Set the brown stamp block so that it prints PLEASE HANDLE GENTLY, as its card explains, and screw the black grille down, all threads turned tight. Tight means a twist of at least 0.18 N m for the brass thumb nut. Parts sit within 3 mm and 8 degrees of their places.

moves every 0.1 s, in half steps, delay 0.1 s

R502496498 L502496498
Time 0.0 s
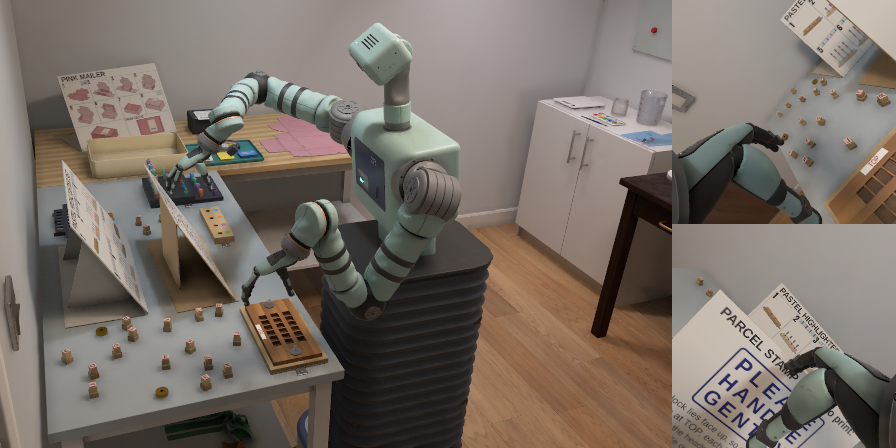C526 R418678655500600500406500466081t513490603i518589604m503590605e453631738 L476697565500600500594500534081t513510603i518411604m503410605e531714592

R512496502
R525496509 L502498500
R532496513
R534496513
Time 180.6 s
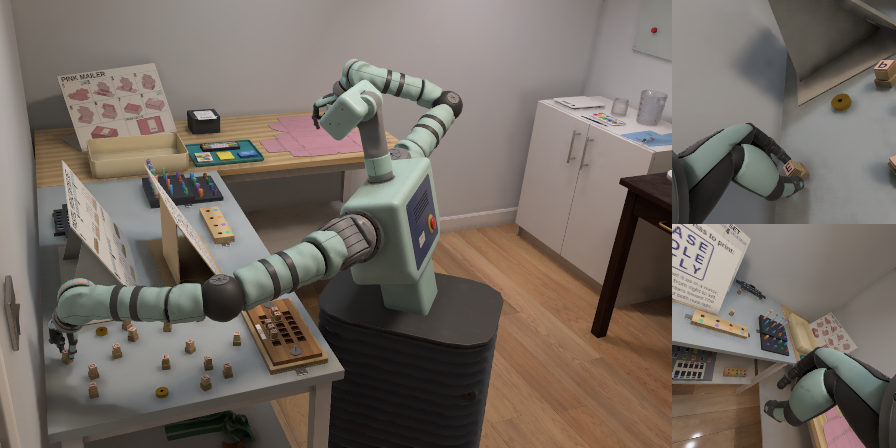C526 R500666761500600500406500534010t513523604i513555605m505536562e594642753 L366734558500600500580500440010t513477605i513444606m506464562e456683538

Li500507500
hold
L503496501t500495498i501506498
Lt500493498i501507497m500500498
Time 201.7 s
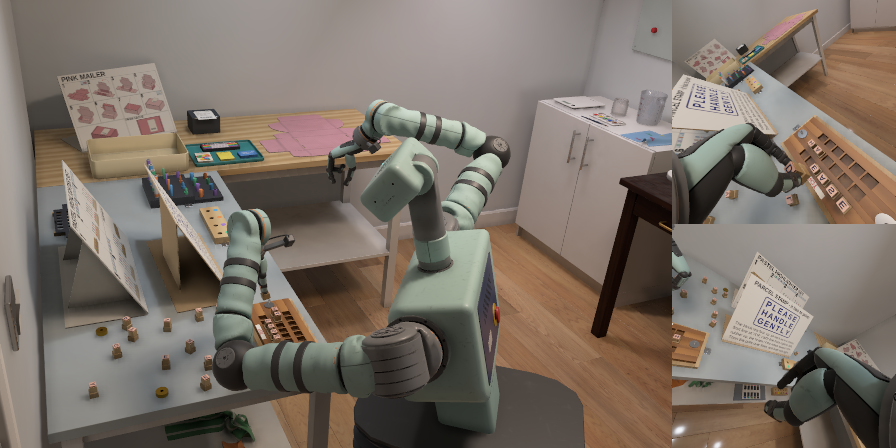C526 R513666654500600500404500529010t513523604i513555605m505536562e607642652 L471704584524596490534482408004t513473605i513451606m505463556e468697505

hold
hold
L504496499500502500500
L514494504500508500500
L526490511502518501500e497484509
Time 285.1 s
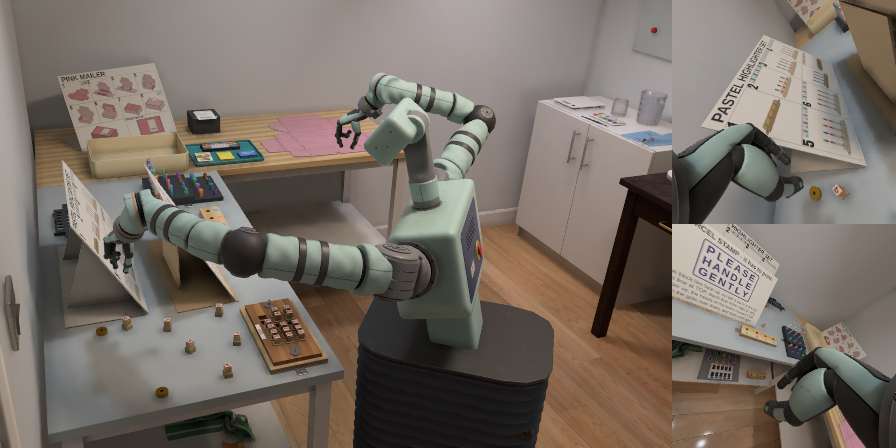C526 R518666724500600500405500530010t513523604i513555605m505536562e612642720 L389699592500600500584500446010t513477605i512444606m506464563e468654533

hold
L494498468
L487498437
L482498415
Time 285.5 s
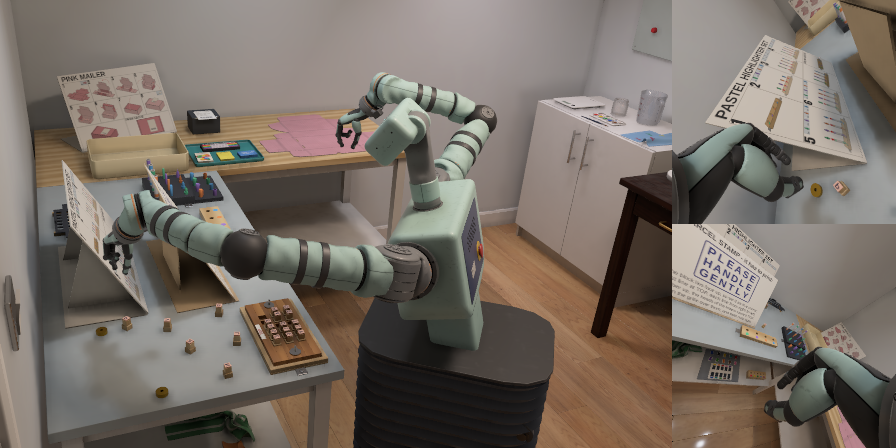C526 R519666723500600500405500530010t513523604i513555605m505536562e613642719 L389699588500600500585500447010t513477605i512444606m506464563e468655532

L479498406
L482498415
L488498433
L493498463
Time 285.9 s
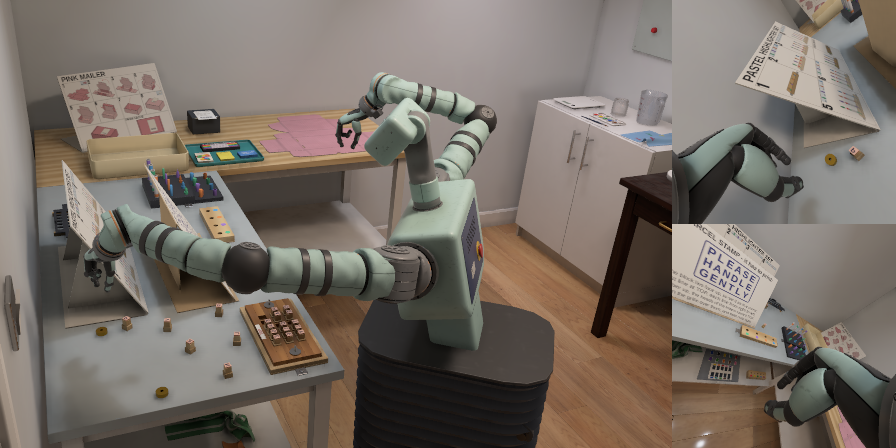C526 R519666722500600500405500530010t513523604i513555605m505536562e613642719 L385699570500600500584500446010t513477605i512444606m506464563e470658525

hold
hold
L504496501
hold
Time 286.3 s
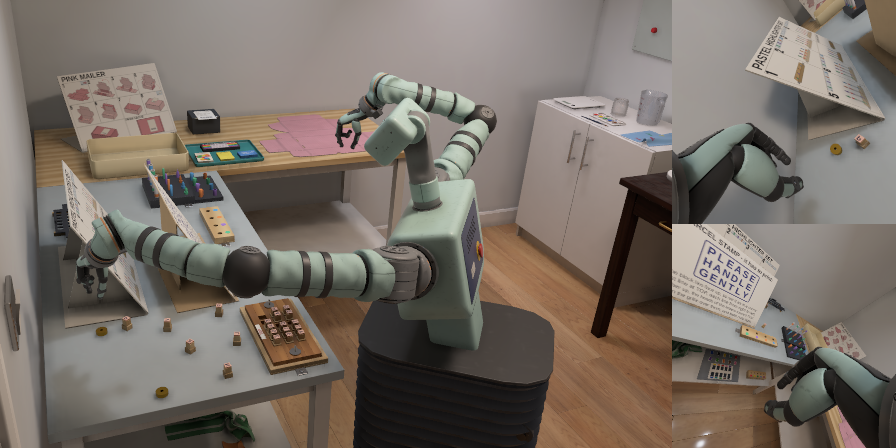C526 R519666723500600500405500530010t513523604i513555605m505536562e613642720 L383699565500600500584500446010t513477605i512444606m506464563e470659524

B500499500
B501490500
B501476500
B502462500
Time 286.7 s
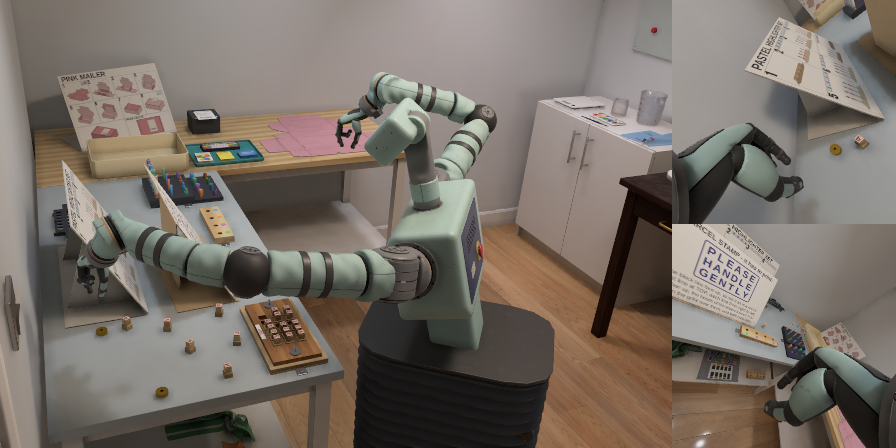C526 R519665723500600501405500530010t513523604i513555605m505536562e613642721 L384700565500600501584500446010t513477605i512444606m506464563e471658525

B503454500
B502454501
B502461501
B501475500
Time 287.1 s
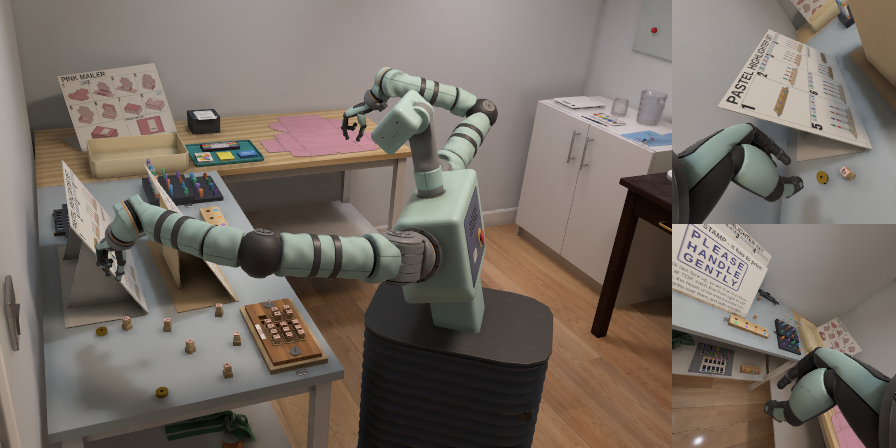C526 R524666743500600500405500530010t513523604i513555605m505536562e617642739 L389699586500600499584500446010t513477605i512444606m506464563e475658543

hold
hold
hold
hold
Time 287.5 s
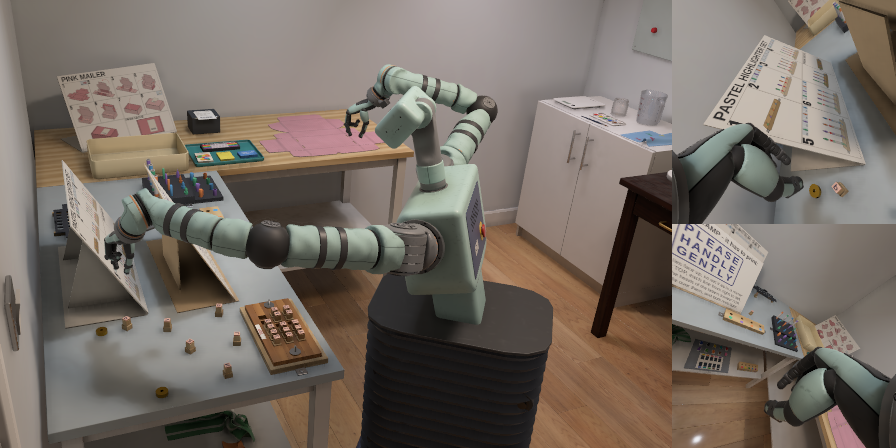C526 R525666748500600501405500530010t513523604i513555605m505536562e619642745 L390699590500600500585500447010t513477605i512444606m506464563e477659549

hold
hold
hold
hold
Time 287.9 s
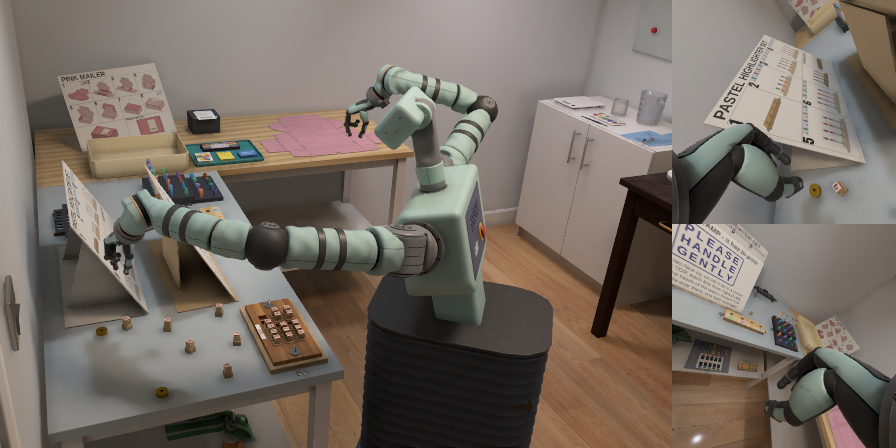C526 R525666748500600500405500530010t513523604i513555605m505536562e619642745 L390699591500600500585500447010t513477605i512444606m506464563e477658549

hold
B504499507
B513497521
B522495538
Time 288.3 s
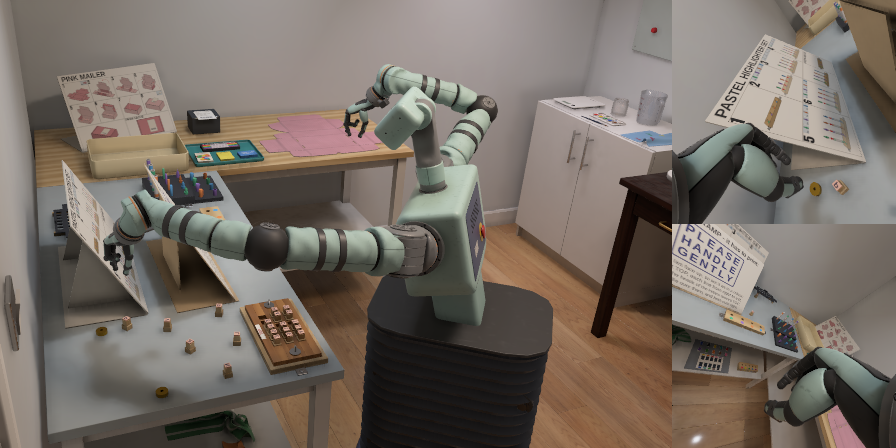C526 R524665747500600501404499529010t513523604i513555605m505536562e617642746 L390699588500600500585500447010t513477605i512444606m506464563e477658548

B530494552
B536493560
B538493564
B537493562
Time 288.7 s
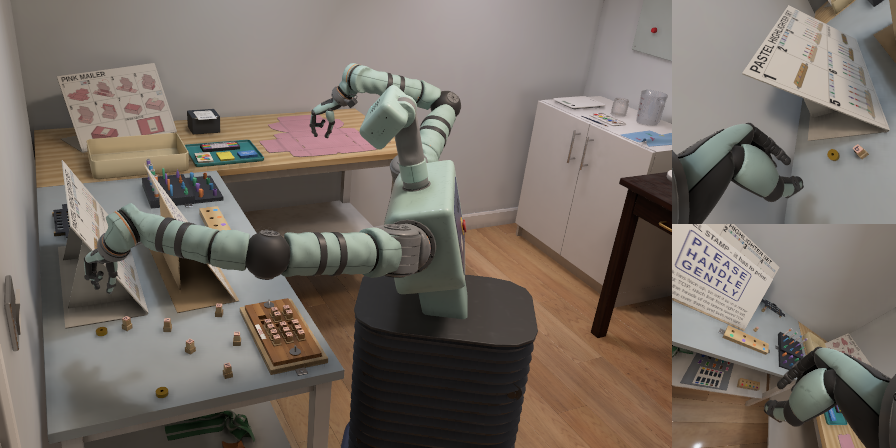C526 R494666743500600500401500515010t513523604i513555605m505536562e587642754 L385699566500600500592500460010t513477605i512444606m506464563e477659539

B532494554
B525495542
B515497527
hold
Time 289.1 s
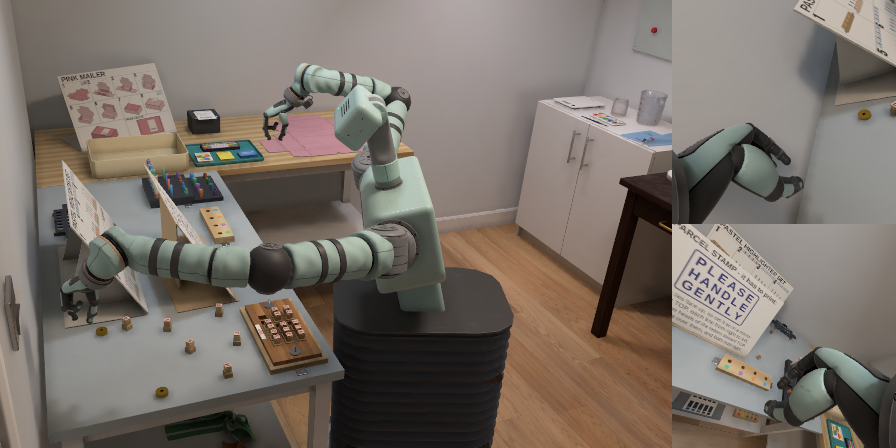C526 R463666731500600500400500498010t513523604i513555605m505536562e554642758 L384700539500600500597500476010t513477605i512444606m506464563e481658527

hold
hold
hold
hold
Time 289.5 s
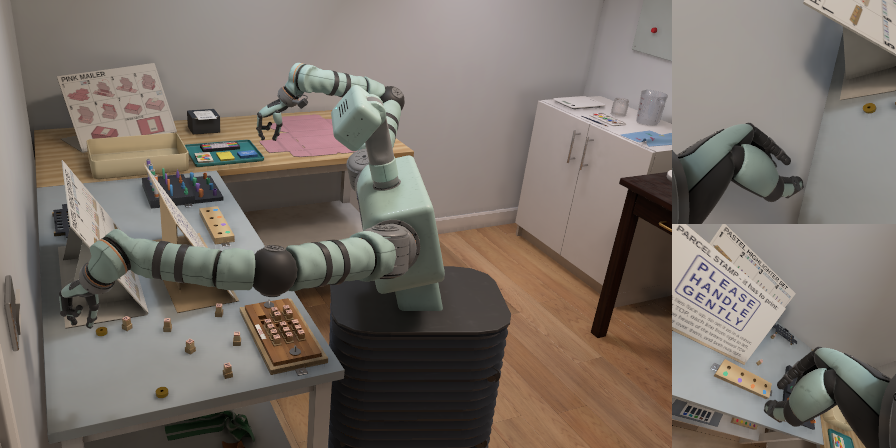C526 R461665730499600500400499496010t513523604i513555605m505536562e551642758 L386698536499600500597501478010t513477605i512444606m506464563e482658525

hold
hold
hold
hold
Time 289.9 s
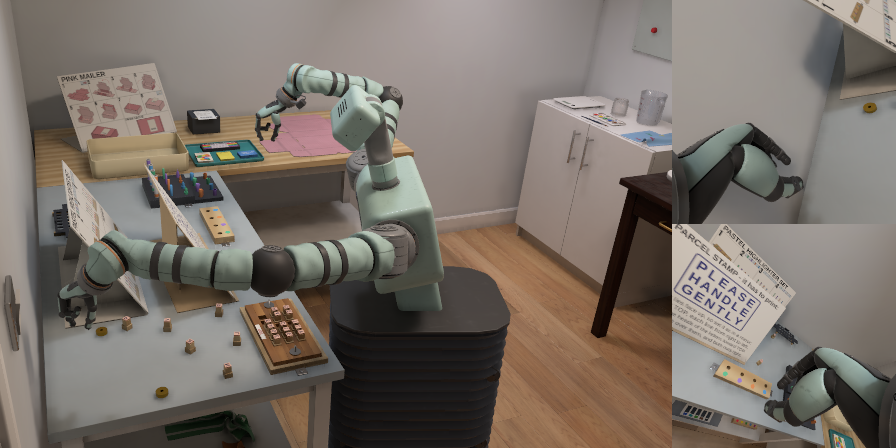C526 R460666730500600500400500496010t513523604i513555605m505536562e550642758 L385699536500600500597500478010t513477605i512444606m506464563e481658526

hold
L503510528
L506522558
L511530584500502500500
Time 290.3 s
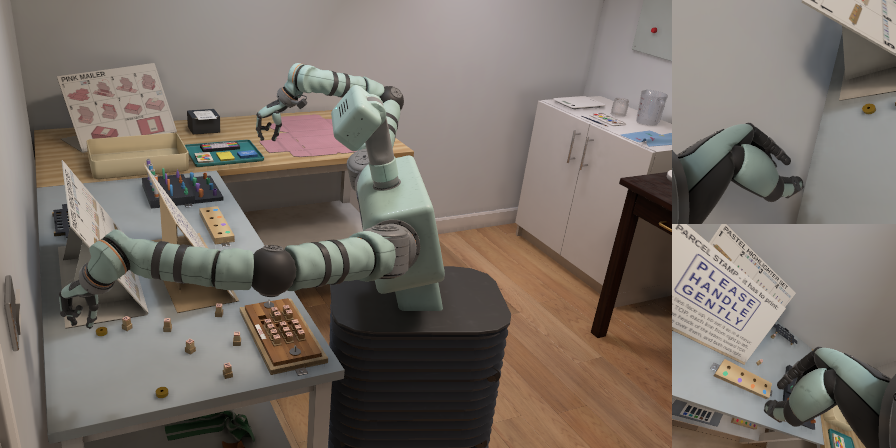C526 R461666730500600500400500496010t513523604i513555605m505536562e550642758 L386700538500600500597500478010t513477605i512444606m506464563e481658526

L512536605500506500500
L512542617500510500500
L511546621502516500500e471510535
L511546621502526500500
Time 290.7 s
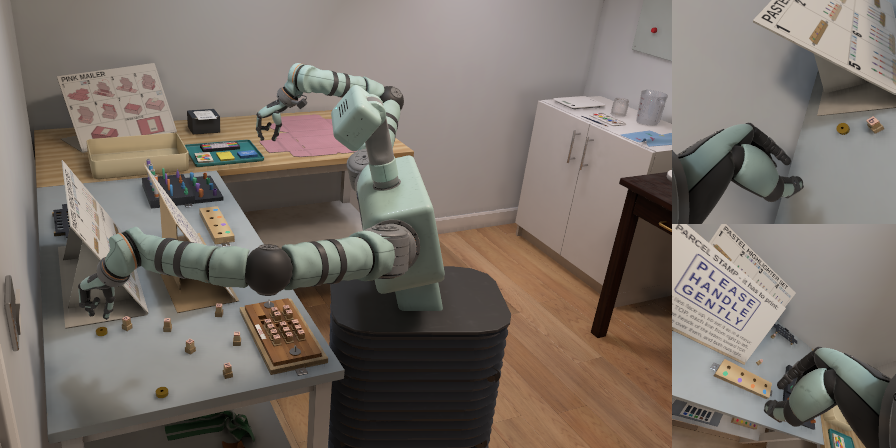C526 R461666730500600500400500496010t513523604i513555605m505536562e550642758 L387709560500600499596500474010t513477605i512444606m506464563e479659528

L514544617500532500500
L512546599500532500500
L509548580502528500500
L506554548502518500500
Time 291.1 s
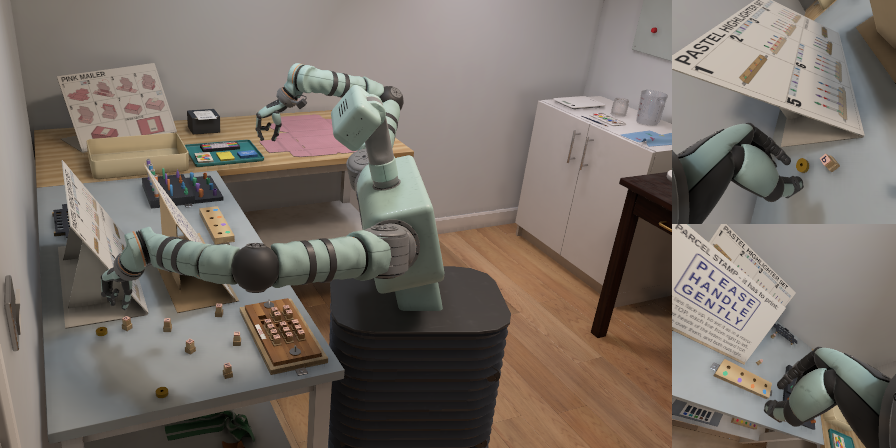C526 R461666730500600500400500496010t513523604i513555605m505536562e550642758 L389720585500600499589500454010t513477605i512444606m506464563e472664537

L505556518
L504548502
L502532498e496518508
L502516498e496508508
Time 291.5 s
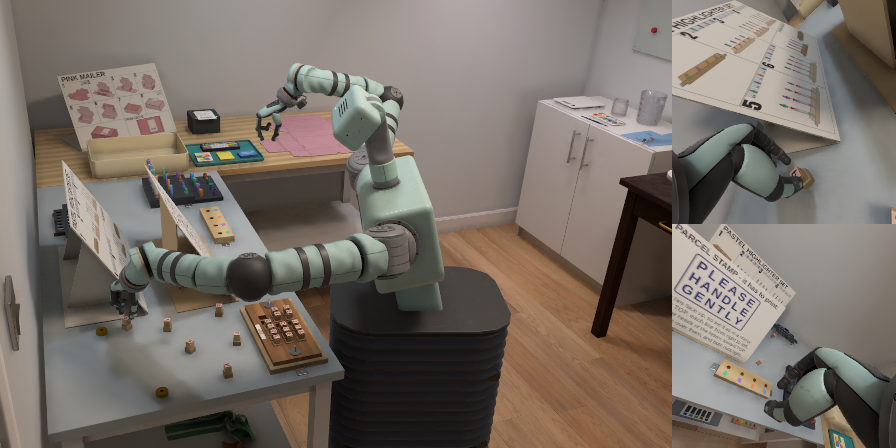C526 R461666730500600500400500496010t513523604i513555605m505536562e550642758 L390732592500600500585500447010t513477605i512444606m506464563e470672541

hold
hold
hold
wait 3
L504496496500502502500t500495500i501507500
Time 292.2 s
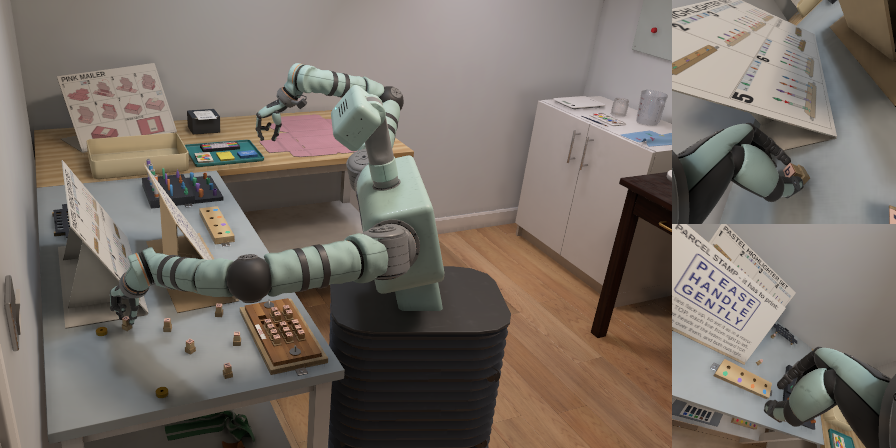C526 R461666730500600500400500496010t513523604i513555605m505536562e550642758 L390734592500600500585500447010t513477605i512444606m506464563e470672541

hold
Lt500495500i501507500
Lt500499500i500505500
Lt501496499i501506498m500500499
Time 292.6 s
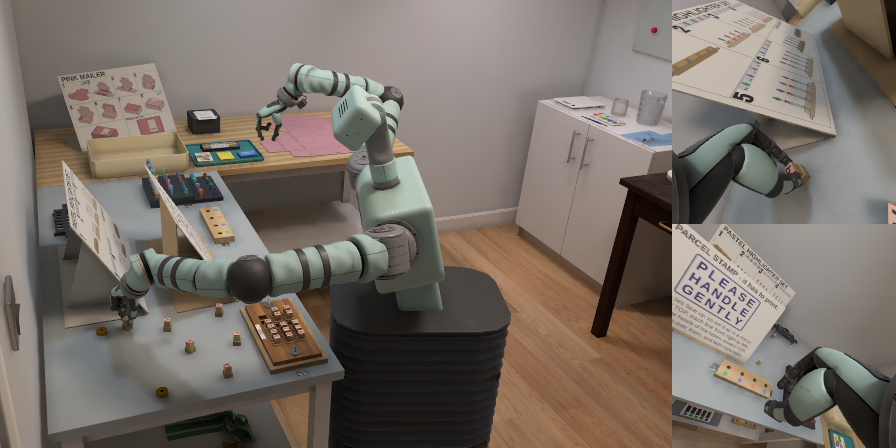C526 R461666730500600500400500496010t513523604i513555605m505536562e550642758 L390734592499600500584501446004t513473605i513449606m506464563e470672540

L502498498t500494498i501507497m500500497
Lt501491498i502508498
Li501508498m500500497
Lm500500497
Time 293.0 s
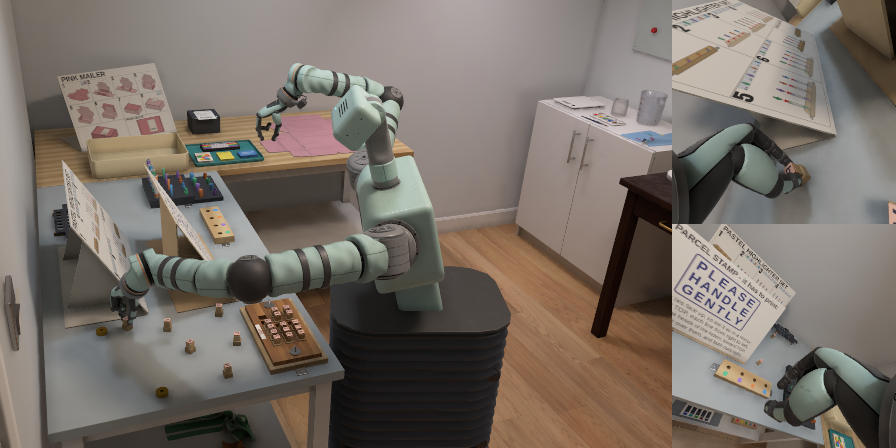C526 R461666730500600500400500496010t513523604i513555605m505536562e550642758 L390734591499600500584500446003t513473605i514451606m506464560e470672540

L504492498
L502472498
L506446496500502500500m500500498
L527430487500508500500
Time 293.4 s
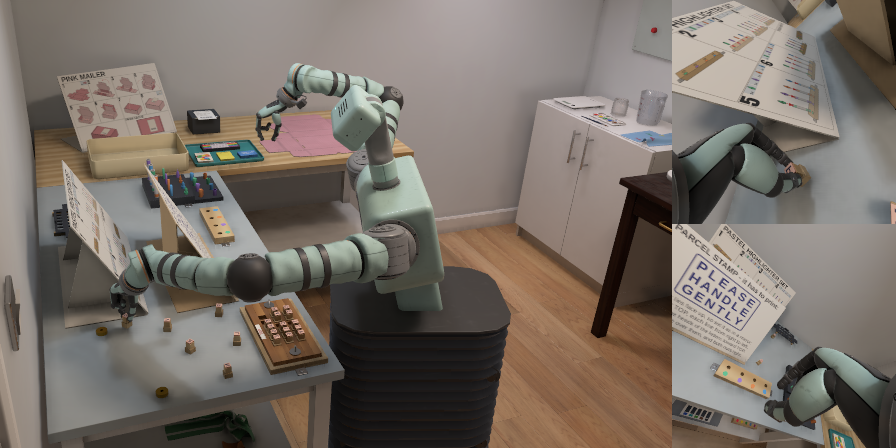C526 R460666730500600500400500496010t513523604i513555605m505536562e550642758 L390730591499600500584500446003t513473605i513451606m506464557e470671540

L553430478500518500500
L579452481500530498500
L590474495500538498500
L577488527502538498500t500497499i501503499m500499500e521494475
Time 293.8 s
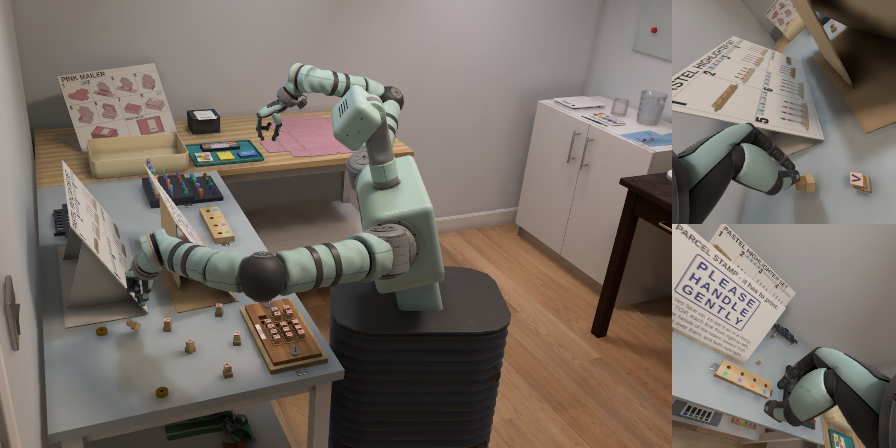C526 R461666730500600500400500496010t513523604i513555605m505536562e550642758 L403718588499600499574501433000t513468604i514457605m506464556e477665530

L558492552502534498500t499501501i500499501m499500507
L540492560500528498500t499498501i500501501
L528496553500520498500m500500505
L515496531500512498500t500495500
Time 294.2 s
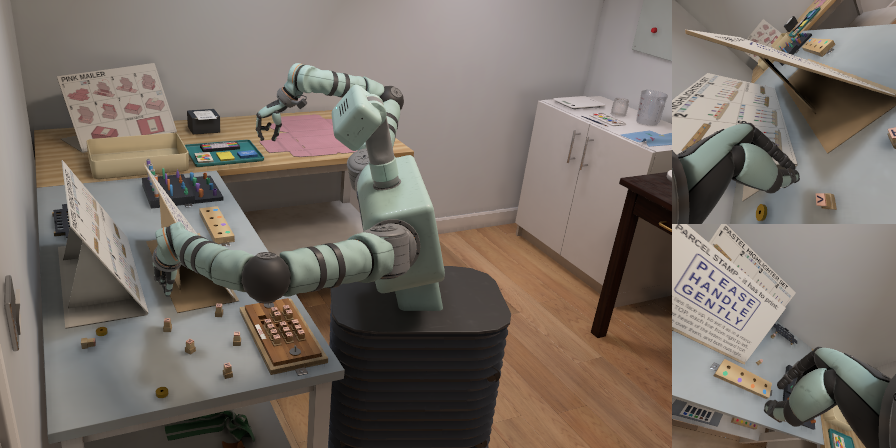C526 R461666730500600500400500496010t513523604i513555605m505536562e550642758 L414717599499600500556500417000t513467605i514456606m505464562e479663528

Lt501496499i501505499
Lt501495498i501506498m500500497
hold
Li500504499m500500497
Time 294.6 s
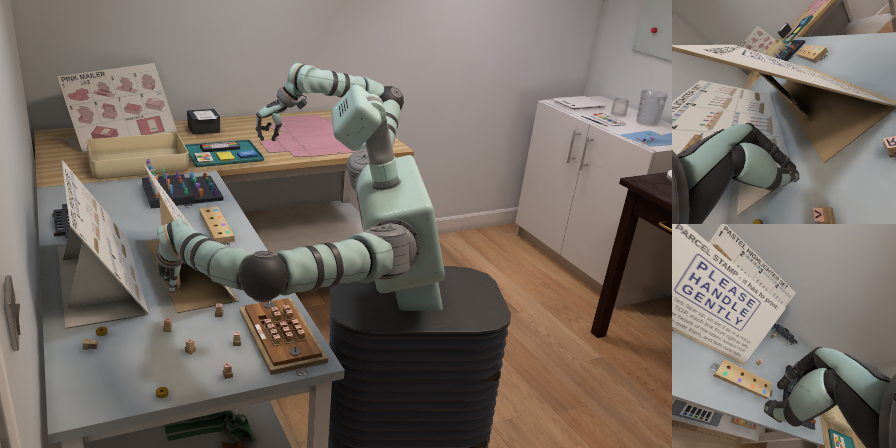C526 R461666730500600500400500496010t513523604i513555605m505536562e550642758 L415717601500600500553500415000t513467605i515459605m505463561e477664529

Lt500495499i500502500m500500499
hold
L500496498500500502500t501494498i501503499
L487494485498506510500t500498499i500499500
L467490471495512520500t500507500i499490501m500500502
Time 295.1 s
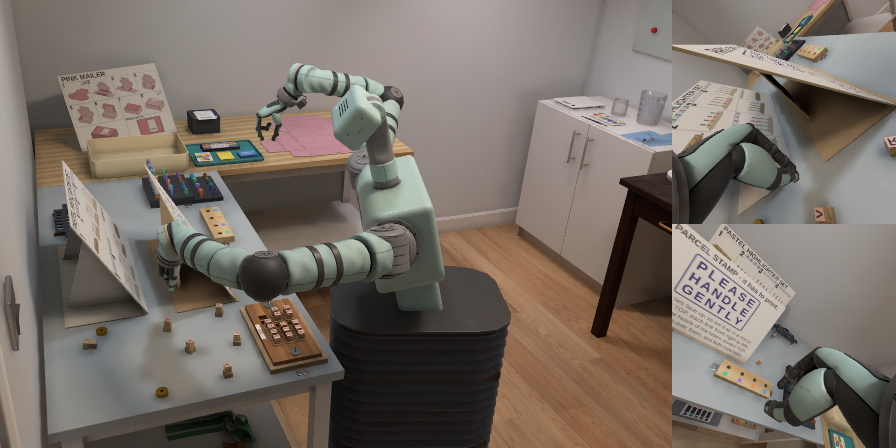C526 R461666730500600500400500496010t513523604i513555605m505536562e550642758 L414717601499600500553500415000t512467605i514458605m505463559e477664529

L448492454493516530500t500513499i498482501m500500503
L432496441490522540500t500513499
L421498433486524546500i499489499
L415500429482524549500t500504500
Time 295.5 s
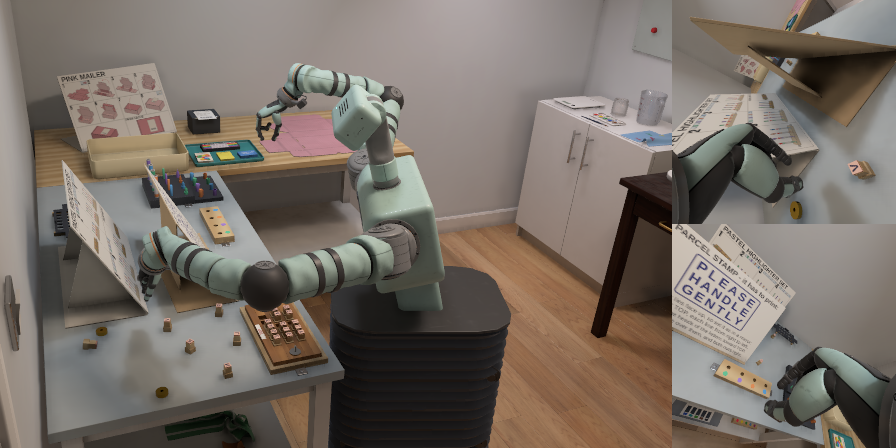C526 R461666730500600500400500496010t513523604i513555605m505536562e550642758 L400716590474596495539506408013t512479604i513443606m505463562e478668528

L417502431480524549500
L422506435478522545500
L442528452483516535500e489540520
L465550471489508522500t500499500e491540518
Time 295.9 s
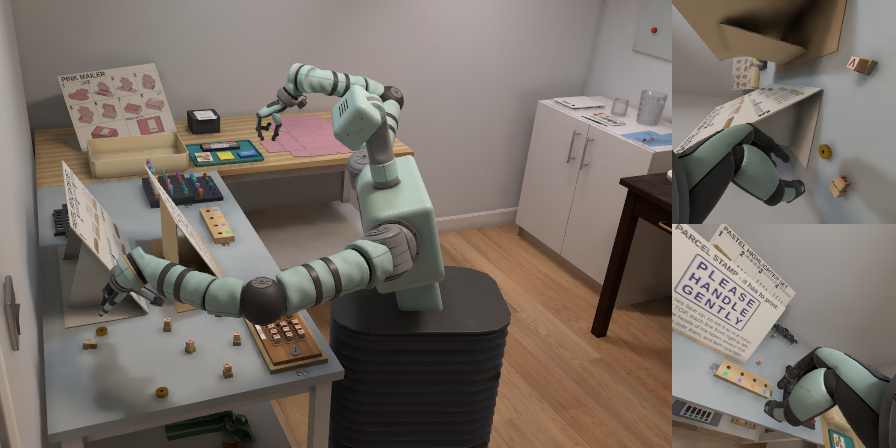C526 R461666730500600500400500496010t513523604i513555605m505536562e550642758 L381718575443581490521502402017t512481604i513440606m505463562e477677529

L485556485494502512500
L496554496
L502540500500500502500
L504530500
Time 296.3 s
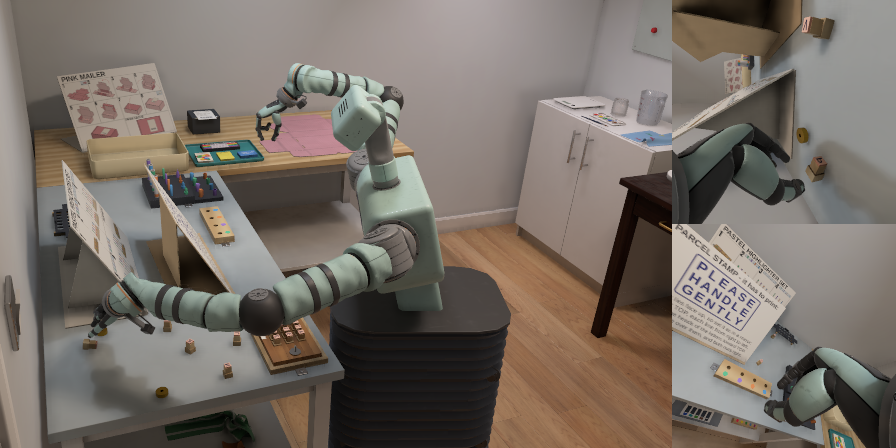C526 R460666730500600500400500496010t513523604i513555605m505536562e550642758 L377730573437577488518500402016t512480604i513440606m505463562e476685532

L504514500
hold
hold
hold
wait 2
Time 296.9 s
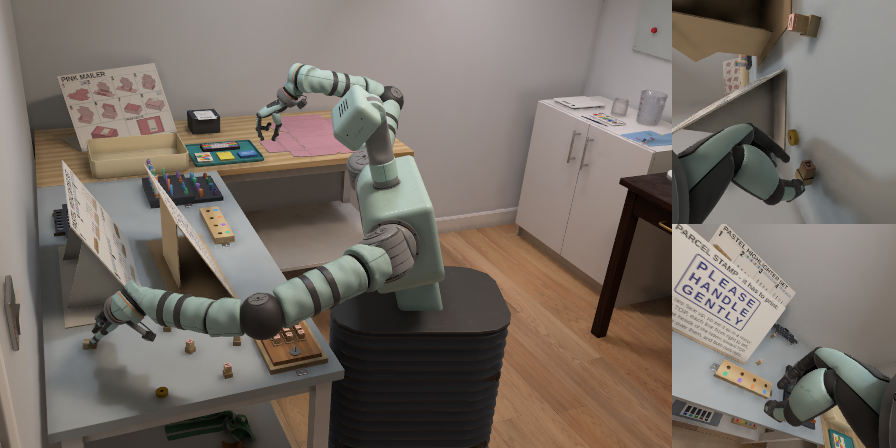C526 R461666730500600500400500496010t513523604i513555605m505536562e550642758 L378733573437577488518500402016t512480604i513440606m505463562e476688532

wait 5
L502510500500502500500
L500522500500504500500
L500522498500504500500
L502516498
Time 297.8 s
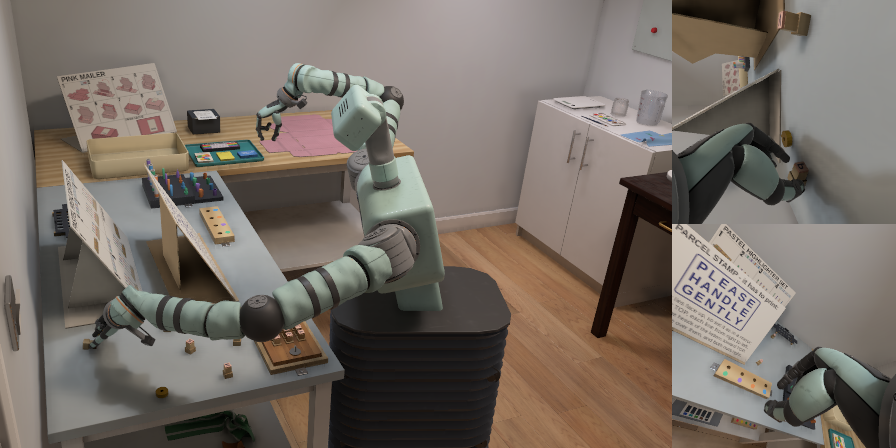C526 R461666730500600500400500496010t513523604i513555605m505536562e550642758 L377737573437577490516500401016t512480604i513440606m505463562e476690534

L502508498
L502500500
hold
hold
hold
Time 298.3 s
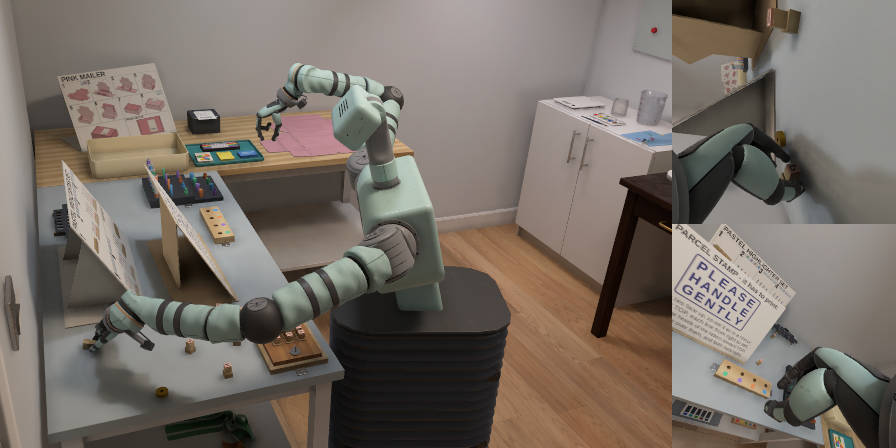C526 R461666730500600500400500496010t513523604i513555605m505536562e550642758 L377739573437577490516500401016t512480604i513440606m505463562e476692535

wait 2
Lt500496500i500507499
hold
Li500506500
Lt500496500i500504500
Li500504500
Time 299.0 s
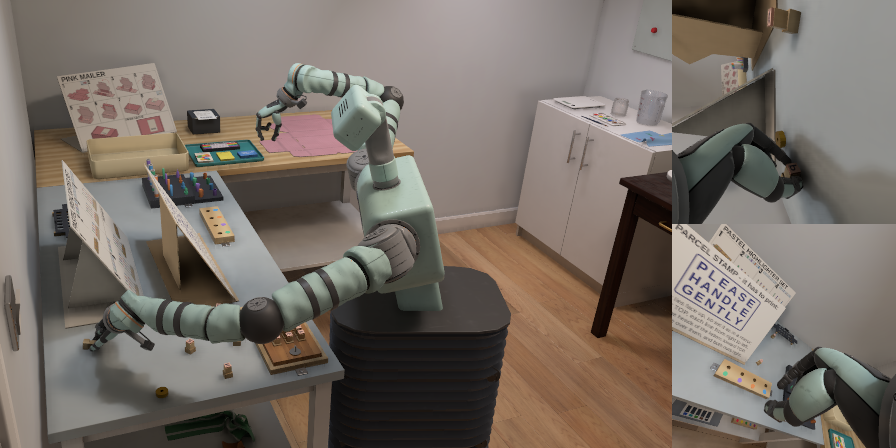C526 R461666730500600500400500496010t513523604i513555605m505536562e550642758 L377739573437577490516500401009t513477604i513447606m505463562e476692535

Lt500497500i501505500
Lt500496500i501505500
Lt500499500i500502499
Lt501495499i501505498m500500499
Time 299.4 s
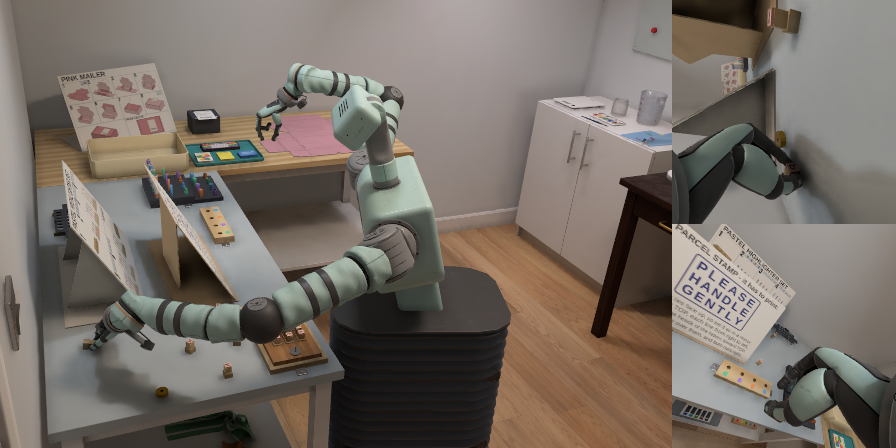C526 R461666730500600500400500496010t513523604i513555605m505536562e550642758 L377739573437577490516500401005t513474605i513450606m505463562e476692535

Lm500500497
L504482498t501494498i501506498
L504454498m500500497
L510434498510496496500m500500497
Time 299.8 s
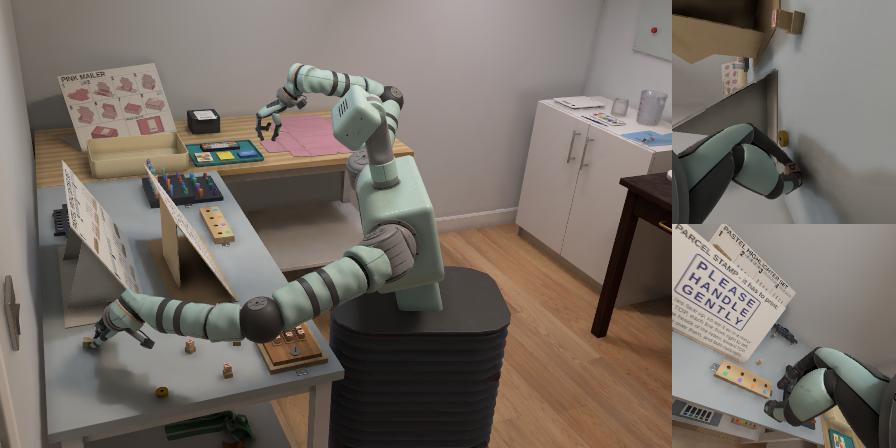C526 R460666730500600500400500496010t513523604i513555605m505536562e550642758 L377736572437577490516500401004t513474604i514451605m505463559e476691534

L522428497528488489500e511470474
L536440491549478478500e523480463
L551470488567466467500e538502453
L557492484576458457500e544512452
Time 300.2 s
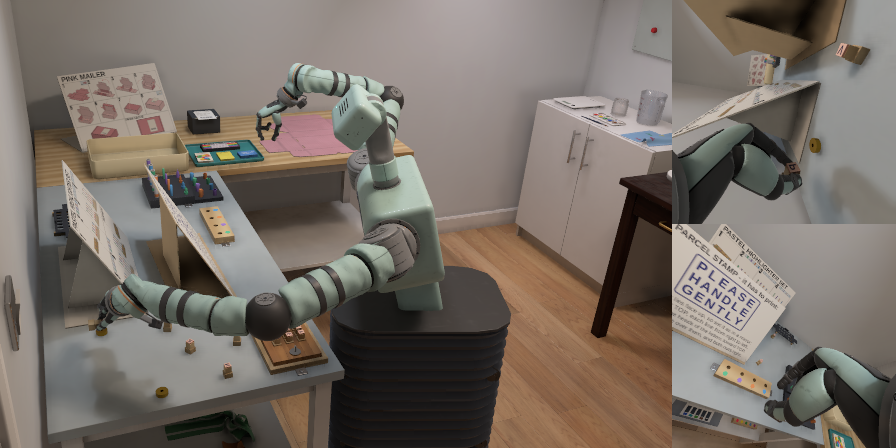C526 R461666730500600500400500496010t513523604i513555605m505536562e550642758 L383723572447585504530523407004t513474604i513451605m506463557e480685527

L559496484576454449500
L559496486572454445500
L559498486566456439500
L559500486561458434500
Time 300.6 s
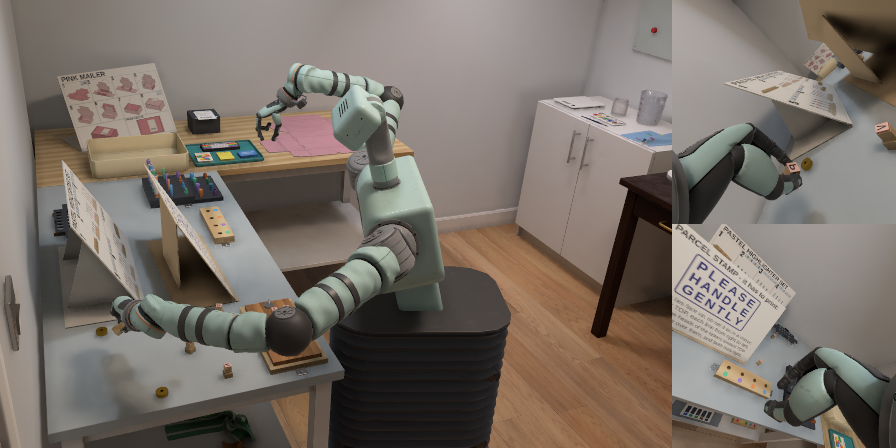C526 R461666730500600500400500496010t513523604i513555605m505536562e550642758 L396723570474588539571545446004t513474604i513451605m506463557e490685516

L557502486555460434500e531486475
L551504488547464436500e527490481
L544510492538472439500e516496489
L534524495528482453500e506508496
